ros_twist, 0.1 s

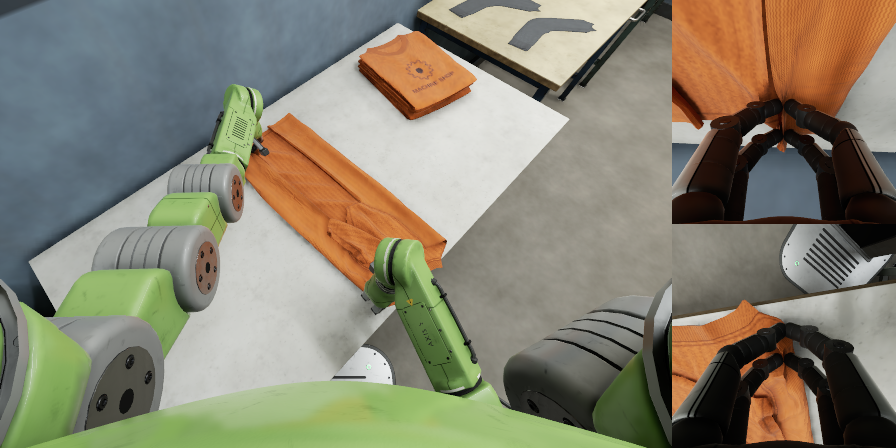R 275 -107 29, 0 0 -100, -60 80 0, 0, tips 19 -3 147, 18 7 148, -18 7 149, -18 -9 149. L 736 277 32, 30 26 -92, -70 72 -3, 0, tips 19 7 147, 18 -9 147, -18 -8 148, -18 7 148. Base. Head 0 63. Camera 97 0 775, 45 0 -89, 0 -100 0

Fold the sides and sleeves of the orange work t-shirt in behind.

right_twist: {linear: {x: -0.030, y: -0.017, z: -0.001}, angular: {x: 0.00, y: 0.00, z: 0.00}}
right_gripper: {position: 0.000}
right_thumb: {thumb_x: 0.000, thumb_y: 0.000, thumb_z: 0.000}
right_index: {index_x: 0.000, index_y: 0.000, index_z: 0.000}
right_middle: {middle_x: 0.000, middle_y: 0.000, middle_z: 0.000}
right_ring: {ring_x: 0.000, ring_y: 0.000, ring_z: 0.000}
left_twist: {linear: {x: -0.014, y: -0.010, z: 0.003}, angular: {x: 0.00, y: 0.00, z: 0.00}}
left_gripper: {position: 0.000}
left_thumb: {thumb_x: 0.000, thumb_y: 0.000, thumb_z: 0.000}
left_index: {index_x: 0.000, index_y: 0.000, index_z: 0.000}
left_middle: {middle_x: 0.000, middle_y: 0.000, middle_z: 0.000}
left_ring: {ring_x: 0.000, ring_y: 0.000, ring_z: 0.000}
cmd_vel: {linear: {x: 0.000, y: 0.000}, angular: {z: 0.00}}
head: {pan: 0.00, tilt: 0.00}
